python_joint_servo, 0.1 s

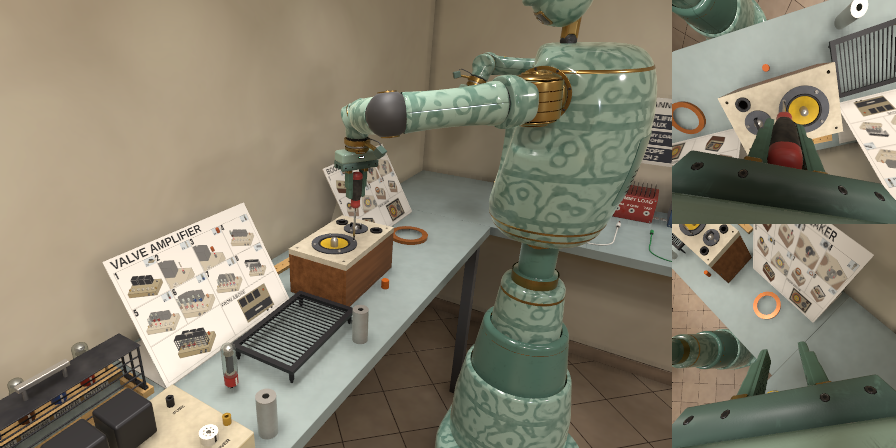R joints 53 86 -49 109 -100 85 -60, 404 -391 393, 24 38 -89, 83 -55 -1, 40. L joints 87 49 -98 101 112 -94 53, 454 249 291, 1 0 -100, 47 88 1, 29. Torso joints 498. Base. Camera -181 1318 735, 50 -77 -40, -84 -55 0
right.servo_j([0.921, 1.500, -0.853, 1.909, -1.754, 1.479, -1.055])
right.gripper.move(0.040)
left.servo_j([1.521, 0.848, -1.715, 1.759, 1.959, -1.640, 0.927])
left.gripper.move(0.029)
torso.move(0.498)
base.move(0.000, 0.000, 0.000)

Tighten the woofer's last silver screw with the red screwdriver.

right.servo_j([0.922, 1.498, -0.853, 1.907, -1.756, 1.481, -1.055])
left.servo_j([1.493, 0.849, -1.684, 1.746, 1.964, -1.658, 0.676])
left.gripper.move(0.000)
